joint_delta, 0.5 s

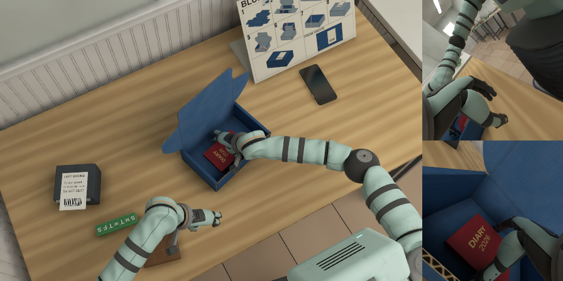R joints 84 21 -73 66 68 -63 62, 620 60 16, 0 0 -100, 89 45 0, 81, tips 12 -18 99, 18 92 103, 3 94 103. L joints 40 72 -21 127 130 -87 -10, 379 199 127, 0 0 -100, 0 100 0, 40, tips 13 -13 105, 18 -66 106, 4 -66 105. Torso joints 196. Base. Camera 103 243 1323, 39 -10 -91, -29 -96 -2

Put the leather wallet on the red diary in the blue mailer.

R518514512523525469509500t501502501i500503497m500501500 L500500500500500500500501t500500500i500500500m500500500 B500500500
